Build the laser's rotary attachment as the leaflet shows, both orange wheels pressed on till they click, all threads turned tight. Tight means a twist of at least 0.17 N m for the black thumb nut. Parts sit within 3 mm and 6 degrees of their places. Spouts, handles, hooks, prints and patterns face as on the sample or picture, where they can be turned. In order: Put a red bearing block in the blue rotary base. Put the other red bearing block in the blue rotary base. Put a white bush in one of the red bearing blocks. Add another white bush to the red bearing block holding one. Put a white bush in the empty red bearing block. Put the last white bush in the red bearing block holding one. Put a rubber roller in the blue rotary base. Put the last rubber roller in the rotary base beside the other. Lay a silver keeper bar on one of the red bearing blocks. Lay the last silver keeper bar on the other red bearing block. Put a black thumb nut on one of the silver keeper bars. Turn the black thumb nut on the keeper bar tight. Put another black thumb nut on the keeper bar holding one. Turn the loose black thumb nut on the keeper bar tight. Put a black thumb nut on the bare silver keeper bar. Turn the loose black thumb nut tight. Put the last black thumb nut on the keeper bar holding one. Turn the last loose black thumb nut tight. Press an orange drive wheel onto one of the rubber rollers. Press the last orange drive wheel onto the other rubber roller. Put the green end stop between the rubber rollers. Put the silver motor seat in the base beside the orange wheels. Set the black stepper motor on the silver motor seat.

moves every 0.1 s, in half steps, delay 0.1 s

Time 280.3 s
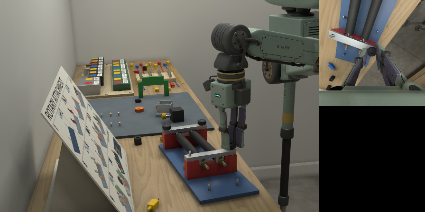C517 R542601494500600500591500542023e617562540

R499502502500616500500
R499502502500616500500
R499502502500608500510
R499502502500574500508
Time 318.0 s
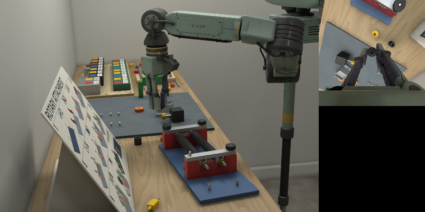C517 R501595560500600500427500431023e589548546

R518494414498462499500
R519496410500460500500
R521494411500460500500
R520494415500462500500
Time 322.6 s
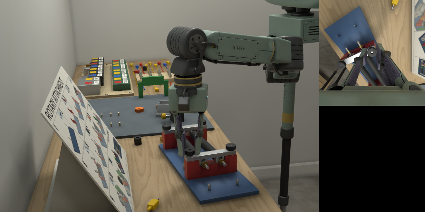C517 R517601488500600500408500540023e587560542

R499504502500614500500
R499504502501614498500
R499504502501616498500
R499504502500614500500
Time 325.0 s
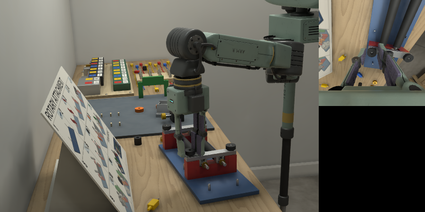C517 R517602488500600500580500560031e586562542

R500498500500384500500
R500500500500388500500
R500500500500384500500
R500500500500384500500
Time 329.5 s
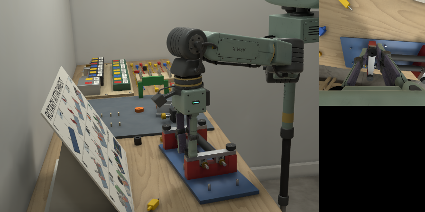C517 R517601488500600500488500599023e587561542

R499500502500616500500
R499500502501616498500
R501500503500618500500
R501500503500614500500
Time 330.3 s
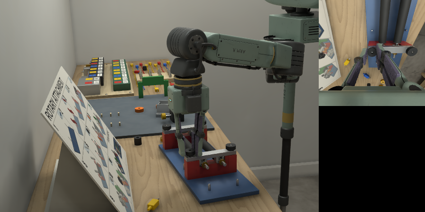C517 R517602488500600500600500503023e586563542

R502500501500574500508
R500500500501536498500
R498500499500506500500
R500500500500488500500
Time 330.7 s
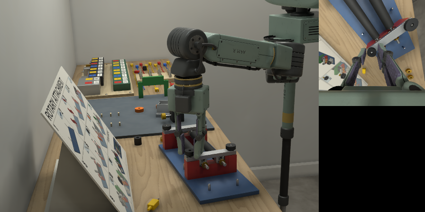C517 R517602488500600500591500460031e586563542

R502500501500450500500
R500500500500410500500
R500500500500390500500
R500500500500384500500
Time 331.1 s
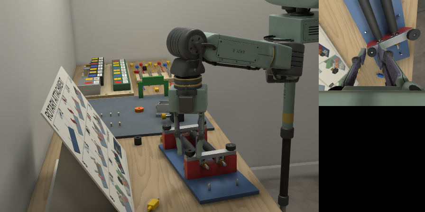C517 R517602488500600500600500502031e587563542

R500500500500384500500
R500500500500384500500
R500500500500384500500
R500500500500384500500
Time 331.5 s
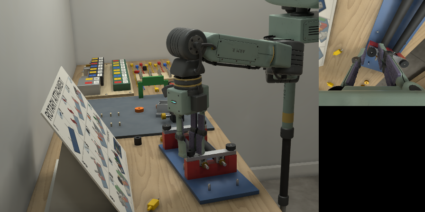C517 R517602488500600500566500575031e587562542

R500500500500382500500
R500500500500386500500
R500500500500386500500
R500500500500384500500
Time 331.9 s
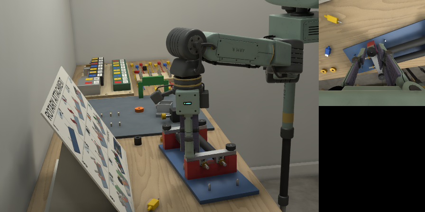C517 R517602488500600500488500599031e586561542

R500500500500386500500
R500500500500386500500
R500500500500386500500
R500500500500384500500
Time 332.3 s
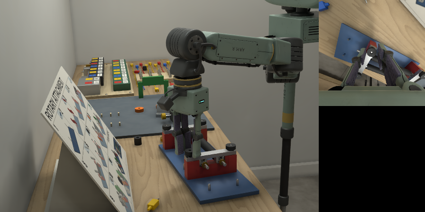C517 R517602488500600500419500559031e586560542

R500500500500384500500
R500500500500382500500
R500500500500386500500
R500500500500384500500
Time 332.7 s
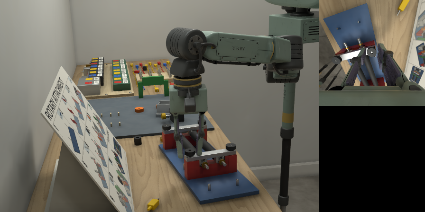C517 R517602488500600500402500480031e586559543

R500500500500384500500
R500500500500384500500
R500500500500384500500
R500500500500384500500
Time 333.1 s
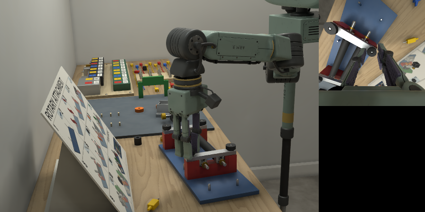C517 R517602488500600500449500414031e587557543

R500500500500386500500
R500500500500392500488
R500498500500428500500
R500498500500466500500
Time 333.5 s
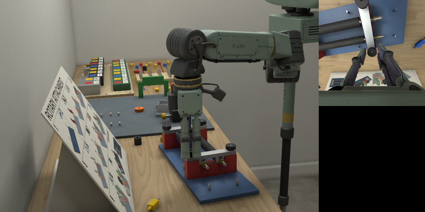C517 R517602488500600500524500403029e586556544

R500500500500494500500
R500500500500504500500
hold
R500500500500502500495
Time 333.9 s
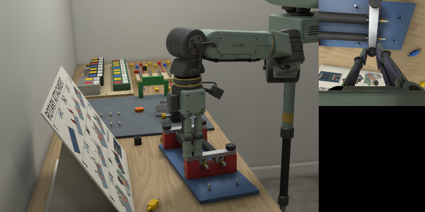C517 R517602488500600500530500404023e586556544

hold
hold
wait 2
R500500500500546500500
R500500500500592500500
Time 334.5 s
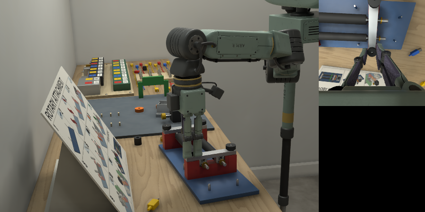C517 R517602488500600500518500402023e586556544

R500500500500612500500
R500500500500614500500
R500500500500616500500
R500500500500614500500
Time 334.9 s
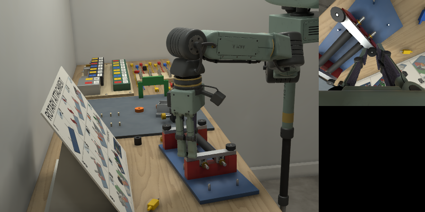C517 R517602488500600500441500419023e587558543

R500500500500616500500
R500500500500616500500
R500500500500616500500
R499500502500616500500
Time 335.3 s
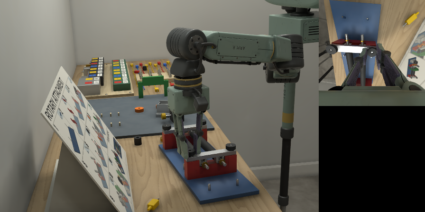C517 R517602488500600500400500490023e587559543

R499500502500614500500
R499500502500614500500
R499500502500616500500
R499500502500616500500
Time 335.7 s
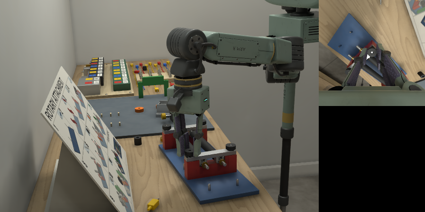C517 R517602488500600500425500566023e587560542

R499500502500616500500
R499500502500616500500
R499500502500616500500
R499502502501616498500
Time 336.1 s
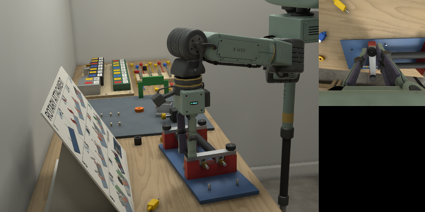C517 R517602488500600500498500600023e587561542

R499502502501616498500
R499502502500614500500
R499502502500616500500
R499502502500616500500
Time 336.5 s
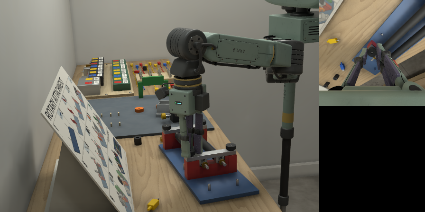C517 R517602488500600500572500569023e587562542

R499502502500616500500
R499502502500614500500
R500502500500616500500
R500502500500610500510
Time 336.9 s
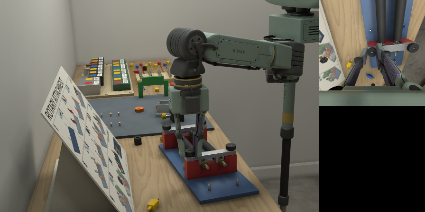C517 R517602488500600500600500493023e587563541

R500502500501574498508
R500500500500534500500
R500500500500508500500
R502500501500488500500
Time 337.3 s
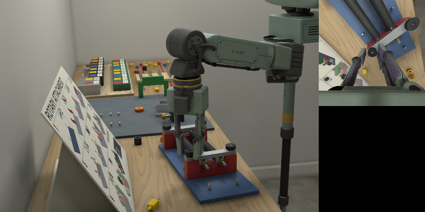C517 R517602488500600500591500460031e587563541

R500500500500448500500
R500500500500408500500
R500500500500388500500
R500500500500386500500
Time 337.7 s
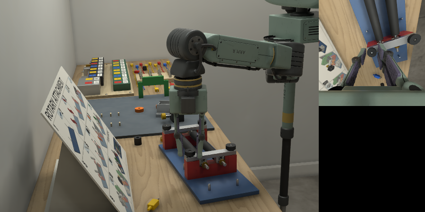C517 R517602488500600500599500514031e587563541

R500500500500388500500
R500498500500386500500
R500498500500384500500
R500500500500382500500
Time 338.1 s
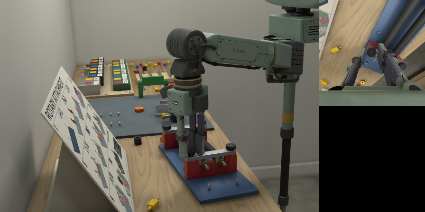C517 R517602488500600500558500582031e587562542

R500502500500384500500
R500500500500386500500
R500500500500386500500
R500500500500386500500
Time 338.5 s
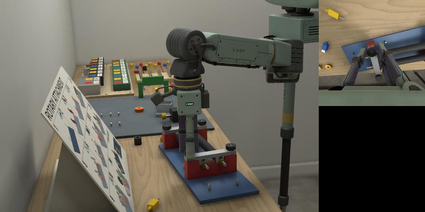C517 R517602488500600500479500598031e586561542

R500500500500384500500
R500500500500384500500
R500500500500386500500
R500500500500386500500
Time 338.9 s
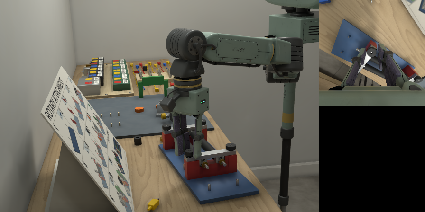C517 R517602488500600500413500549031e586560542

R500500500500386500500
R500500500500386500500
R500500500500386500500
R500500500500382500500
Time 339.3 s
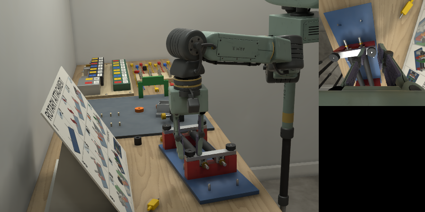C517 R517602488500600500405500470031e587559543

R500500500500384500500
R500498500500386500500
R500500500500386500500
R500500500500386500500
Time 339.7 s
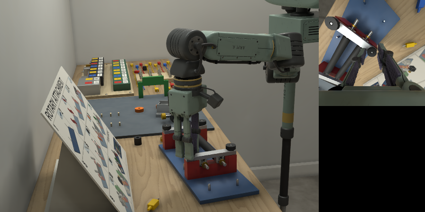C517 R517602488500600500458500409031e587557543

R500500500500384500500
R500500500500390500488
R500500500500426500500
R500500500500468500500
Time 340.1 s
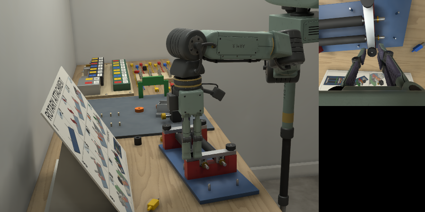C517 R517602488500600500528500404027e587556544

R500500500500494500500
hold
R500498500500504500500
R500498500500502500495
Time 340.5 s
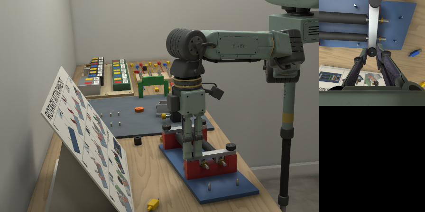C517 R517602488500600500530500405023e587556544

hold
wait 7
R500498500500546500500
R500498500500592500500
R500498500500614500500
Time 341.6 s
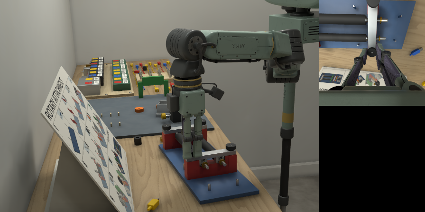C517 R517602488500600500509500400022e587556543

R500498500500616500500
R500498500500616500500
R500498500500614500500
R500498500500616500500
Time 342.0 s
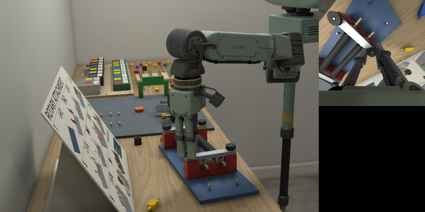C517 R517602488500600500433500426022e587558543

R500498500500618500500
R500498500500616500500
R499498502500614500500
R499498502500616500500
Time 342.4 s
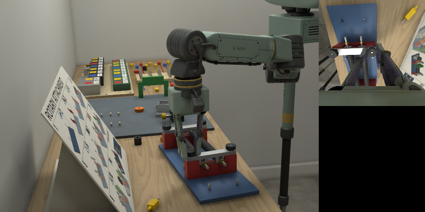C517 R517602488500600500400500499022e587559542

R499498502500616500500
R499498502500618500500
R499498502500618500500
R499498502500614500500
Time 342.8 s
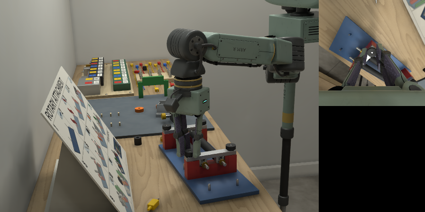C517 R517602488500600500432500574022e587560542

R499498502500614500500
R499498502500614500500
R499498502500616500500
R499498502500616500500
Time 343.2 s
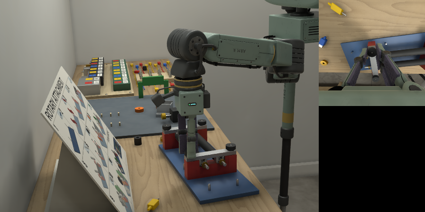C517 R517602488500600500508500600022e587562542

R499498502500616500500
R499498502500616500500
R499498502500616500500
R499498502500616500500
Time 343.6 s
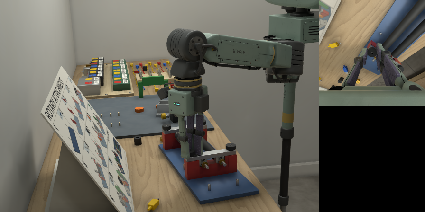C517 R517602488500600500580500561022e587562542

R499498502500614500500
R499498502500616500500
R499498502500610500510
R499498502500572500508
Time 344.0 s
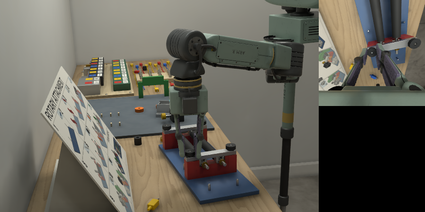C517 R517602488500600500598500482022e586563541

R500498500500532500500
R503498499
R503500499500490500500
R500500500500448500500
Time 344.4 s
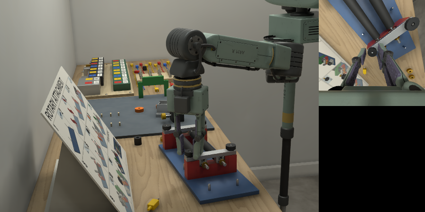C517 R517602488500600500592500460030e586563541

R500500500500408500500
R500500500500390500500
R500502500500384500500
R500500500500384500500
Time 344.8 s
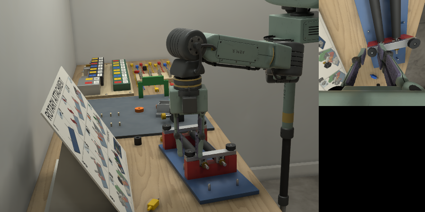C517 R517602488500600500597500523030e587562542

R500500500500386500500
R500498500500384500500
R500500500500386500500
R500500500500386500500
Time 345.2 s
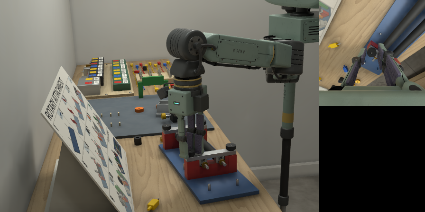C517 R517602488500600500548500588030e587562542

R500500500500386500500
R500500500500386500500
R500500500500386500500
R500500500500386500500
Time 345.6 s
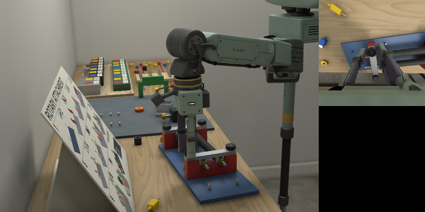C517 R517602488500600500468500595030e587561542

R500500500500386500500
R500500500500384500500
R500500500500384500500
R500500500500384500500
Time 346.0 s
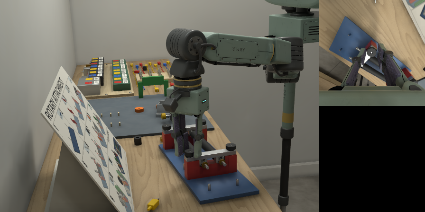C517 R517602488500600500409500541030e587560542

R500500500500386500500
R500500500500386500500
R500500500500382500500
R500500500500382500500
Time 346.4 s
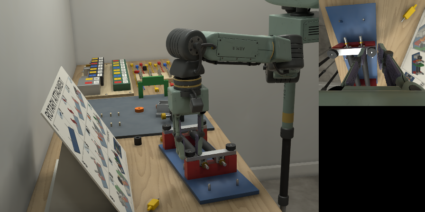C517 R517602488500600500408500461030e587558543

R500500500500384500500
R500500500500386500500
R500500500500386500500
R500500500500386500500
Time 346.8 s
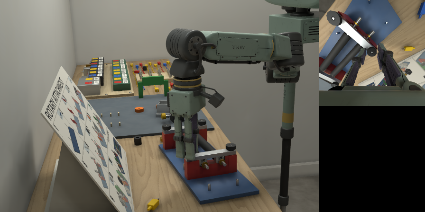C517 R517602488500600500467500405030e586557543

R500500500500392500482e500500500
R500498500500426500500
R502500501500466500500
hold
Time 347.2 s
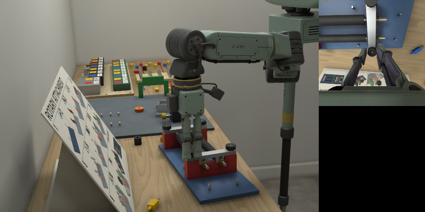C517 R517602488500600500530500404023e587557543

R500500500500502500500
hold
hold
hold
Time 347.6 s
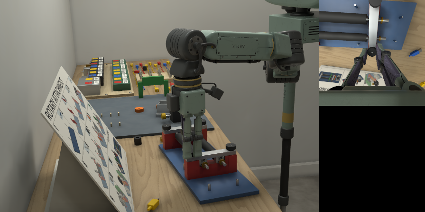C517 R517602488500600500530500405022e587557543

hold
hold
R500502500
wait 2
R500502500500544500500
R500502500500588500500
R500502500500608500500
R500502500500606500500
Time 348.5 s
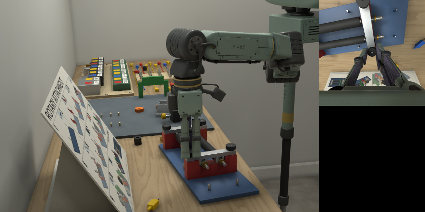C517 R517602488500600500490500400022e587558543

R500502500500608500500
R500502500500610500500
R500502500500608500500
R498502499500610500500
